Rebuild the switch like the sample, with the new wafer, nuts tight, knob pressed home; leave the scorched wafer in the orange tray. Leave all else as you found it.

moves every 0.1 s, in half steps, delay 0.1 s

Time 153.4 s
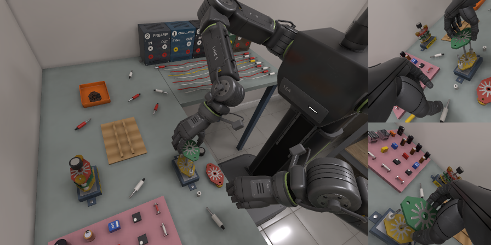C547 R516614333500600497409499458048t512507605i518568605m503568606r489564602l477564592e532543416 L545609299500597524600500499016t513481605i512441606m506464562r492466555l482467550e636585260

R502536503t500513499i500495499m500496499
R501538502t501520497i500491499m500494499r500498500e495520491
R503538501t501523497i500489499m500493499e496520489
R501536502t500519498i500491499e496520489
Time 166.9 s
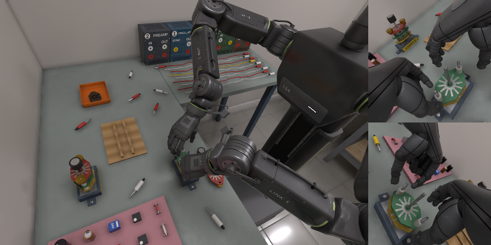C547 R514621340501600496435498424064t513501605i518578605m503579606r489578603l476577591e529550430 L521623323514594532599486499016t513481605i513440606m506463560r492465554l482467549e604591275

R536448487500514500500e511466482 L559454446494500510500r500501501
R555470480503526501500 L572458432493500513500
R575486474504536500500 L579460424493502513500m500500501
R590496468504544500500 L582462422493502513500
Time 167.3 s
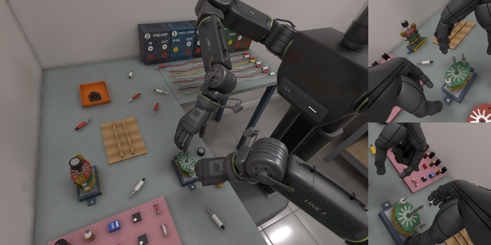C547 R522613337501600497425499434067t513499605i518579605m503579606r489580602l477580590e531542425 L532615311507596528600493500016t513480605i513441606m505463562r492466555l482468550e618587265

R596506467504546500500 L578464426493502513500
R585518471504544503500 L564470439494500510500
R570528477503538501500 L549478456497500506500
R551544485503526501500e513518429 L527486475497500504500
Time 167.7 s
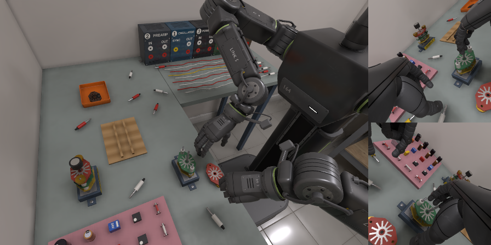C547 R537615332500600499411500455067t513499605i518579605m503579606r489580602l477580590e534541409 L544609300500597525600500499016t513480605i513441606m505464562r492466555l482468550e634583260

R538558490e506528446
R525580495500504500500e501544456
R512594498e497558463
R507592501e497558470
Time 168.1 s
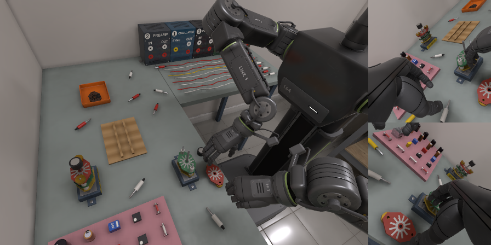C547 R542625331500600500408500461067t513499605i518579605m503579606r489580602l477580590e535545402 L545609299500597524600501499016t513480605i513441606m505464562r492466555l482468550e636582260

R504576503
R502546503
R502522503
hold
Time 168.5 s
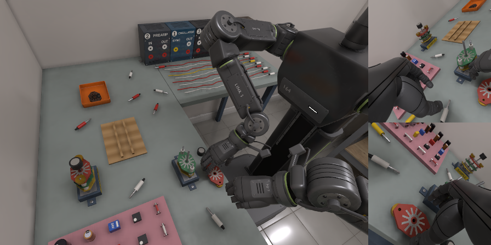C547 R542638330500600500408500460067t513499605i518579605m503579606r489580602l477580590e535554398 L545609299500597524600500499016t513480605i513441606m505464562r492466555l482468550e636583259

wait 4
R499498503
hold
hold
R500510504 L502500503
R502524503500498500500
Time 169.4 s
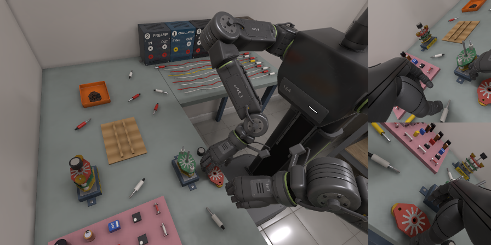C547 R542638331500600500408500460067t513499605i518579605m503579606r489580602l477580590e535554398 L545609299500597524600500499016t513480605i513441606m505464562r492466555l482468550e636583259

R502534503
R501536502
R501532502
R501524502
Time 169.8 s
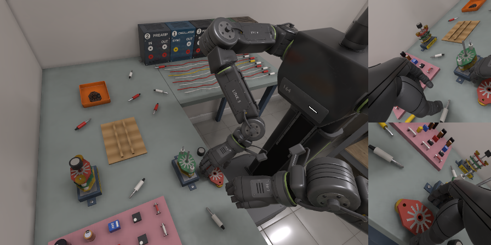C547 R542644331500600500409500459067t513499605i518579605m503579606r489580602l477580590e534559397 L545609299500597524600500499016t513480605i513441606m505464562r492466555l482468550e636583259

R501514502
hold
hold
hold
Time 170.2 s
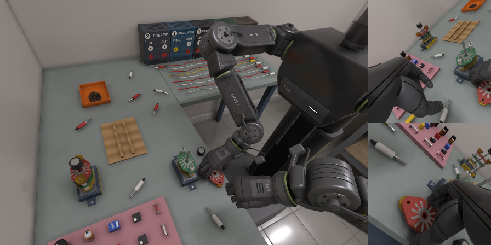C547 R542646331500600500409500460067t513499605i518579605m503579606r489580602l477580590e534561397 L545609299500597524600500499016t513480605i513441606m505464562r492466555l482468550e636583260

Rt500501500i500497500m500498500r500498500l500497501
Rt500507500i500492500m500492500r500492500l500495502
Rt500510500i500490500m500490500r500489500l500495501
Rt500509500i500495500m500495500r500496500l499495500
Rt500503500i500496500m500496500r500496500
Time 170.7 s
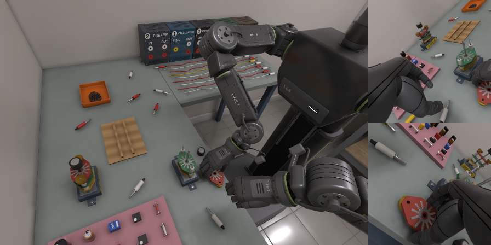C547 R542646331500600500409500459052t513506605i518571605m503571606r489571602l477574592e534561397 L545609299500597524600500499016t513480605i513441606m505464562r492466555l482468550e636583260

Rt500498500i500499500m500499500r500497500l500497500
Rt500506500i500495500m500497499r500493500l500496500
Rt501517498i500492499m500495499l500496500
R502494503t501523497i500488499m500494499
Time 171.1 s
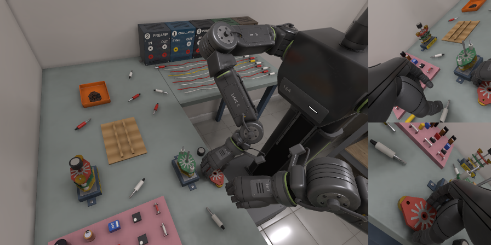C547 R542646331500600500409500460049t513508605i518569605m503569605r489567603l477568592e534561397 L545609299500597524600500499016t513480605i513441606m505464562r492466555l482468550e636583259

R502476503t501521497m500494499e500480504
R501450502t501522496i499485498m500490498r500496500l500497500e503462505
R501416502t501518498i499488499m500491499r500497499e503440517
R501390502t500514498i500490499m500493499e505428525
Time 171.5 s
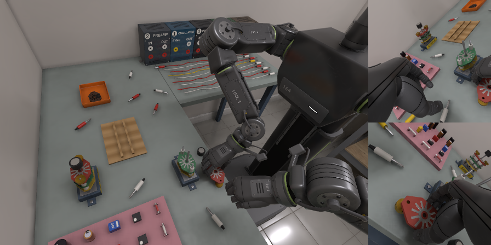C547 R542639331500600500409500460047t513509605i517569605m503569605r489564603l477565592e535555398 L545609299500597524600500499016t513480605i513441606m505464562r492466555l482468550e636583259

R500374504t500511499i500493500m500495500e507422533
R499374503t499508499i500494499m500496499r501499500e510424534
R491390505t499507500i500496500m500497500r501500500e508438535
R480412505t499506500r500501500e505454534
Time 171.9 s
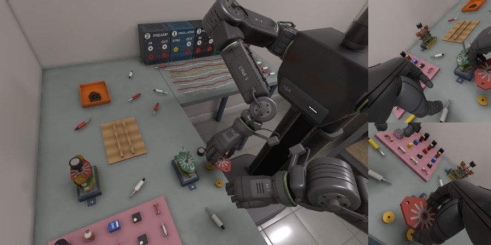C547 R542618331500600500409500460048t513507605i518568605m503568605r490564602l477564592e536542404 L545609299500597524600500499016t513480605i513441606m505464562r492466555l482468550e636583259

R461438508t500510499i500495499e501472534
R443458509t501515499i500493499m500495499r500499500
R418478514t501519498i500491499m500494499r500498500
R401490517t501516498
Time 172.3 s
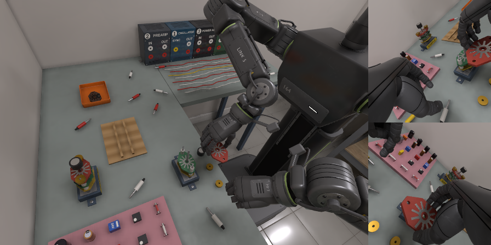C547 R535610331500600500409500459047t512508605i518568605m503568606r489564602l477564592e536538408 L545609299500597524600500499016t513480605i513441606m505464562r492466555l482468550e636583259

R402500518t501512499i499493500m501495499
R418504517t500509499i499495500m501496499
R444512511t500507500i500496500m500497499r500499500e492514514 L502498503
R467518507499498503500t500505500e495512503
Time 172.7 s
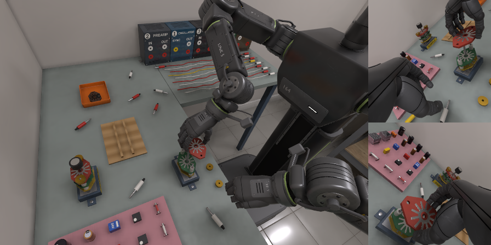C547 R519610333501600500409501459048t513508605i517568606m504568606r489564602l477564592e533541415 L545609299500597524600500499016t513480605i513441606m505464562r492466555l482468550e636583259

R486516503t500505500i500497500m500498500
Rt500510499i500495499m500497499
Rt500516498i500492499m500495499
R502500503t501520498i500490499m500494499r500498500
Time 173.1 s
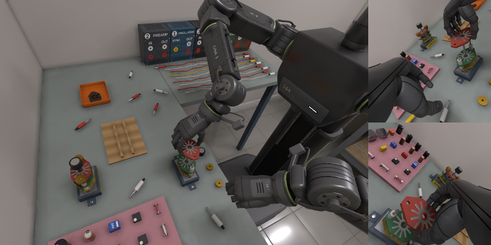C547 R516613333500600500409500459048t513507604i518568605m503568605r489564602l477564592e532543415 L545609299500597524600500499016t513480605i513441606m505464562r492466555l482468550e636583259

Rt500517498i500491499
Rt500512499i499493499m500496499r500499500
R501504502t500508500i499495500m500497500
R501510502503500501500t500506500i500496500
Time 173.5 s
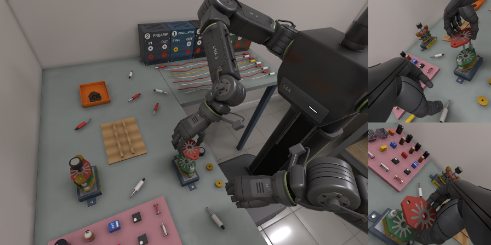C547 R516613334499600500409499459048t513508604i517568605m503568605r489563602l477564592e532543415 L545609299500597524600500499016t513480605i513441606m505464562r492466555l482468550e636583259

R501518502504500503500t499505500i500497500
R501524502t500507500i500496500 L501498502
R501526502t500512499i500494499m500496499
R501526502t500516499i500492499
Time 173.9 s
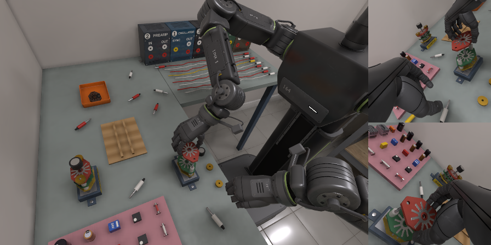C547 R516617333498600502409499459048t513507605i518568605m503568606r489563602l477564592e532545414 L545609299500597524600500499016t513480605i513441606m505464562r492466555l482468550e636583259

R502526503m500495499r501498500
R502528503t500513499i500493500m501496499
R502526503t500511499i500494500r500499500
R501526502t500509499i500495499
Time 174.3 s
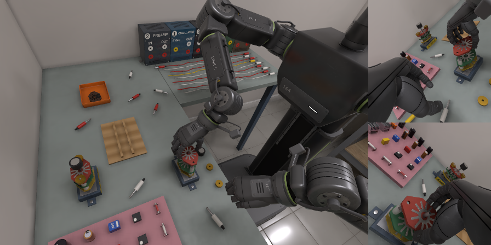C547 R516622333498600502409499459048t512508605i518568606m504568606r490563602l477564592e531548413 L545609299500597524600500499016t513480605i513441606m505464562r492466555l482468550e636583259

R501526502m500497499e499514489
R501528502e500510491
R502522503t500509500i499496500e500510491
Rt500508500
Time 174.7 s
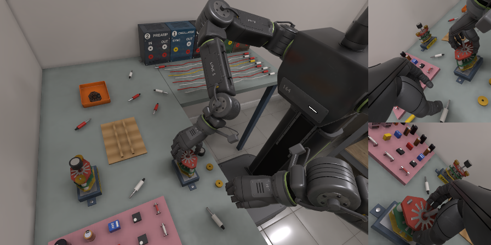C547 R516626333498600502409499459048t512507604i518568605m504568605r489563602l477564592e531549412 L545609299500597524600500499016t513480605i513441606m505464562r492466555l482468550e636582259

R502504503t500506500i500497500
Rt501510500i500495500
Rt501515499i500493500m500496500r501498499
Rt501516498i500492499m500495499
Rt501512499i500494499m500496499r500498500 Lt500502500i500498500
Rt500503500i500498500m500499500r500499500 Lt500506500i500495500
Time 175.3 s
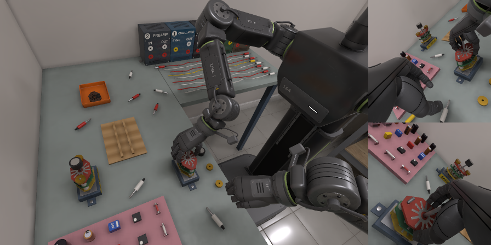C547 R516627333498600502409499459047t513508605i518568605m504568605r490563602l477564592e531550411 L545609299500597524600500499016t513480605i513441606m505464562r492466555l482468550e636583259

R501498502t500499500i500501500m500501500r500501500l500501500 L502496503
R501496502t500498500i500501500m500501500r500502500l500502500
Rt500498500i500502500m500502500r500502500l500503500 L501494502
R501494502t500497500i500503500m500503500r500503500l500503500 L501494502
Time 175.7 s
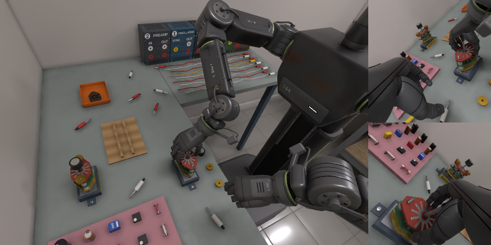C547 R516627333498600502409499459051t513506604i518570605m504570605r489565602l477565592e531550411 L545609299500597524600500499024t513486605i513436606m505463563r492466555l482468550e636582259

R501492502t500495500i500506500m500506500r500507500l501505500 L500496504
R502474503t500497500r500511500l501508500 L503502514
R502454503l501508500 L507508524
R508438507 L511512535
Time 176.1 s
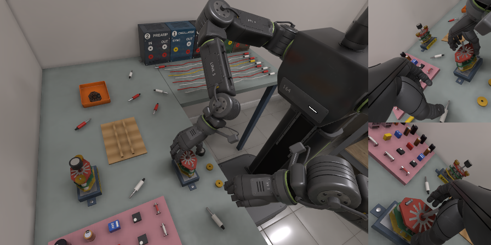C547 R516625333498600502409499459060t513502605i518575605m504575605r489574602l477573592e531549411 L545608300500597524600500499024t512486605i513436606m505463563r492466555l482468550e636582260

R517432509499498498500l500503499 L512514546
R524444514495490496500 L512518550
R530460517492480493500e499478544 L513522552499502498500
R541478523487472489500 L512528550
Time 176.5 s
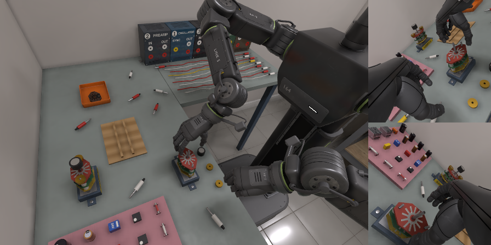C547 R519614335500600500410500456061t513502605i518576605m504576605r489577602l478576591e532544415 L547611307500597524600500499024t513486605i513436606m505463563r492466555l482468550e635584260

R552490528483466487500 L511532544
R558500529480462484500 L511536535
R559510531480460484500 L510540529
R552518528480460484500 L506548522e497514504
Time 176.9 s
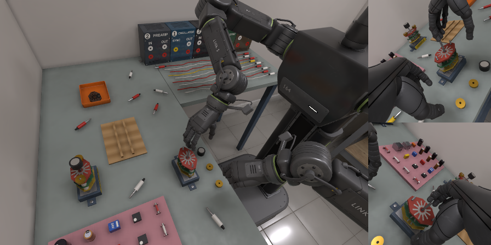C547 R528613339509599490423501436061t513502605i518576605m504576605r489577602l478576591e530545430 L549618314501597524600500498024t513486605i513436606m505463563r492466555l482468550e633588261

R546526525482464485500 L504554516e500518504
R539538520487476489500 L503558510
R532552516e493538516 L503558505
R522574511e490548494 L501554502
